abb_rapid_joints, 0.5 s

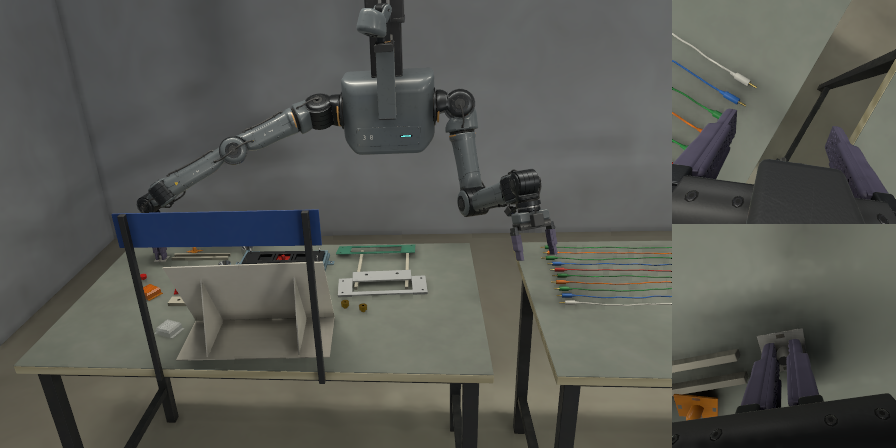R joints 62 65 -135 18 -35 55 -101, 275 -844 15, 0 0 -100, -2 -100 0, 13. L joints 19 6 21 105 -6 -100 4, 553 435 150, 39 15 -91, 34 -94 0, 94. Torso joints 427. Base. Camera 2129 104 958, -90 -14 -40, -12 99 -7
T_ROB_R: MoveAbsJ [62.1,65.2,-135.0,17.6,-35.1,55.4,-100.7], vmax, fine, tool0;
T_ROB_R: g_MoveTo 12.8;
T_ROB_L: MoveAbsJ [19.0,5.6,21.0,104.6,-5.9,-99.5,3.7], vmax, fine, tool0;
T_ROB_L: g_MoveTo 94.0;
Set_torso [427.2];
Set_base [0.0,0.0,0.0];

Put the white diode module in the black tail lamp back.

T_ROB_R: MoveAbsJ [83.6,74.4,-127.6,31.1,-62.6,34.9,-122.9], vmax, fine, tool0;
T_ROB_R: g_MoveTo 6.8;
T_ROB_L: MoveAbsJ [18.9,5.6,21.1,104.8,-5.9,-99.7,3.6], vmax, fine, tool0;
Set_torso [426.1];
